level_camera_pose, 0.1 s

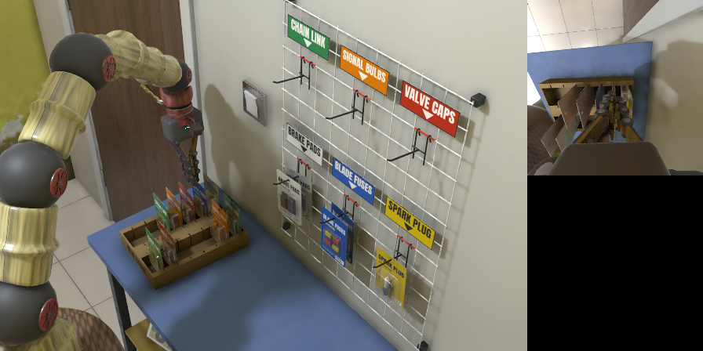R -192 1115 1353, 10 98 -14, 82 0 57, 1. Base. Camera 1249, -1 64 77, 100 1 0
R452779588510598486582500557001 B500500500

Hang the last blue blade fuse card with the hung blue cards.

R452777588510598486582500557000
